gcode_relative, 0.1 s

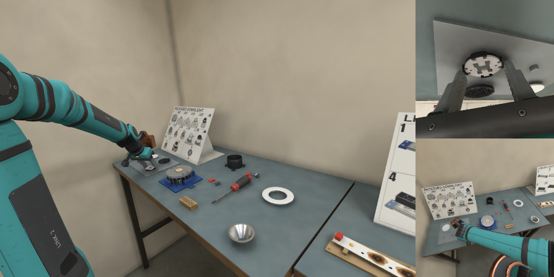R 407 456 27, 42 32 -85, -61 80 0, 54. Camera 175 -485 399, 51 81 -28, 83 -55 -11

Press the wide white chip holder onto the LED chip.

G91 G1 X0.0 Y0.2 Z1.8 A0.0 B0.0 C0.0 S44.3
